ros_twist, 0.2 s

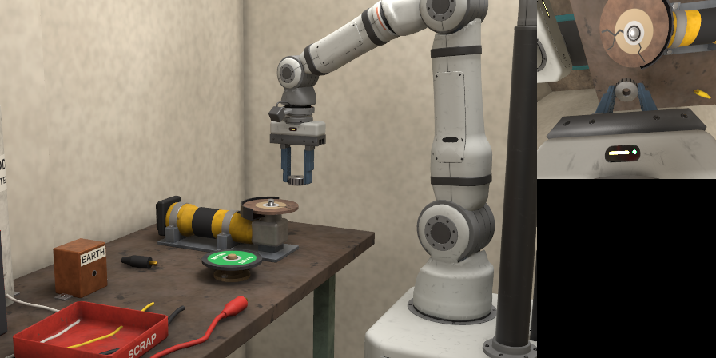R 423 -79 989, 0 1 -100, 100 1 0, 39. Camera -270 1374 1313, 46 -87 -20, -89 -47 0

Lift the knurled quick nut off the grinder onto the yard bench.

twist: {linear: {x: -0.028, y: -0.121, z: -0.082}, angular: {x: -0.02, y: -0.03, z: -1.84}}
gripper: {position: 0.000}
